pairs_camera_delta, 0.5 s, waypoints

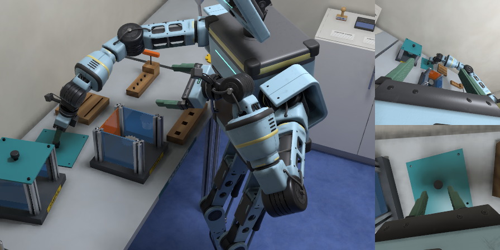R -482 35 1946, -39 68 62, 18 -60 78, 50. L -51 -109 1417, -85 -7 52, 34 -83 44, 110. Base. Camera 1325, 3 -78 -62

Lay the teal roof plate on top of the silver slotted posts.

R: position x=-21 y=+35 z=+36 | L: position x=+0 y=+0 z=+0 | base forward=+0 left=+0 turn_left=+0.0
